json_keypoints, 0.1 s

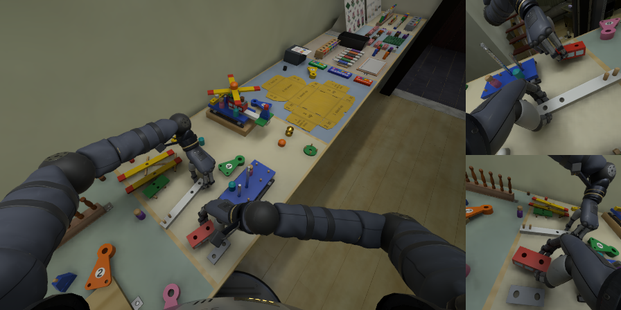R 305 72 44, -23 31 -92, 80 59 0, 31, tips 15 24 124, 24 70 125, 7 70 125, -10 43 56, -22 41 51. L 476 120 17, -21 14 -97, 54 84 0, 21, tips 15 -29 124, 24 -65 125, 6 -65 125, -10 -41 57, -22 -40 52. Base. Head 0 52. Camera 126 0 621, 62 0 -78, 0 -100 0
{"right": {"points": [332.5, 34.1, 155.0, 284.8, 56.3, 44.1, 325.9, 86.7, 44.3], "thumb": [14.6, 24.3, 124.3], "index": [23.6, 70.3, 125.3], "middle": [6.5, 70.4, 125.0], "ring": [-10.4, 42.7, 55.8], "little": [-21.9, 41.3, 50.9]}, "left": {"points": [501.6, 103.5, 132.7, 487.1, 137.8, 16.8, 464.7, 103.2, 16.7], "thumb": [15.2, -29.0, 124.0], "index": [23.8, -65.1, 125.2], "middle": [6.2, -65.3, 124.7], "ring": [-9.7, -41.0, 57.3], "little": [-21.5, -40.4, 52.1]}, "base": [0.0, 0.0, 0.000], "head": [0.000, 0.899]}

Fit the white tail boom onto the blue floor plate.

{"right": {"points": [345.2, 14.3, 191.5, 304.7, 37.8, 79.5, 333.8, 59.8, 79.6], "thumb": [17.1, 49.7, 116.3], "index": [22.3, 58.0, 122.3], "middle": [6.1, 57.4, 120.8], "ring": [-10.6, 42.8, 55.8], "little": [-21.4, 41.2, 51.0]}, "left": {"points": [501.7, 103.4, 132.3, 482.9, 131.4, 16.4, 468.8, 109.7, 16.4], "thumb": [16.2, -47.1, 118.0], "index": [22.5, -54.8, 122.0], "middle": [6.1, -56.9, 121.7], "ring": [-9.7, -41.6, 56.7], "little": [-21.2, -40.4, 51.6]}, "head": [-0.002, 0.896]}
